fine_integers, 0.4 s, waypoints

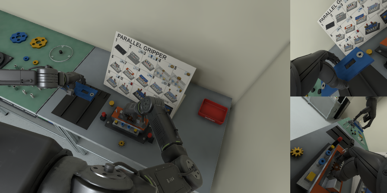R 454 -127 55, 0 0 -100, 17 99 0, 11, tips 13 23 104, 13 54 104, 5 38 53, -8 36 47, -18 35 43. L 481 126 148, 0 0 -100, -99 15 0, 54, tips 12 -4 105, 20 -71 106, 5 -71 105, -9 -36 47, -18 -35 43. Base. Camera 70 -265 876, 53 11 -84, 28 -96 6
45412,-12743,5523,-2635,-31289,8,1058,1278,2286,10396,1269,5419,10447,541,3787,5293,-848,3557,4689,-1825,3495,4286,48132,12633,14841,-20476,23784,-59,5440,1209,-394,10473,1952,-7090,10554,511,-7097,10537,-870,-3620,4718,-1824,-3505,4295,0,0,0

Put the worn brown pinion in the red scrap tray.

45362,-12753,8027,-2486,-31331,10,0,1399,3813,9950,1467,4094,9983,539,3791,5288,-855,3564,4673,-1760,3364,4405,48132,12641,14897,-20461,23902,-58,3952,1359,-3039,10115,1872,-5860,10395,486,-5776,10301,-898,-3562,4673,-1747,-3363,4323,-1,-12,-4
